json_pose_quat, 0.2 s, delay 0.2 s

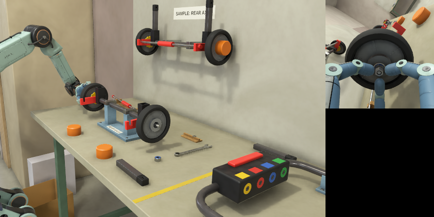R 472 -81 98, 0 -100 0, -3 0 -100, 21, tips 0 -19 132, 16 9 132, -16 9 133. Base. Camera -106 -1440 422, 58 78 -25, 81 -59 2
{"arm": {"position": [0.472, -0.081, 0.098], "rotation": [0.009, 0.008, -0.708, 0.706], "gripper": 0.021, "thumb": [0.000, -0.019, 0.132], "index": [0.016, 0.009, 0.132], "middle": [-0.016, 0.009, 0.133]}, "base": [0.000, 0.000, 0.000]}

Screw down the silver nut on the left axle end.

{"arm": {"position": [0.470, -0.080, 0.099], "rotation": [0.335, 0.337, -0.623, 0.621]}}
